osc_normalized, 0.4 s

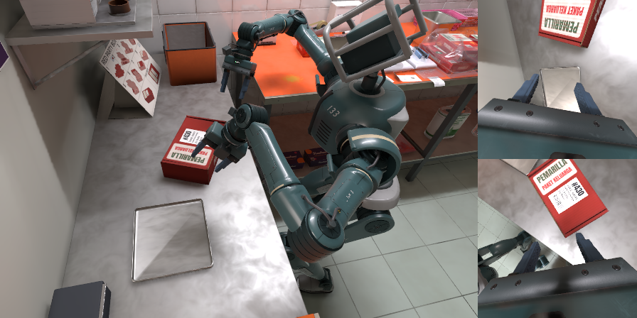R 444 -121 1009, 21 44 -87, 91 -43 0, 70. L 473 225 1000, 56 -5 -82, -82 8 -57, 70. Base. Camera 339 788 1588, 5 -70 -71, -99 -11 3

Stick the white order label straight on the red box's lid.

done
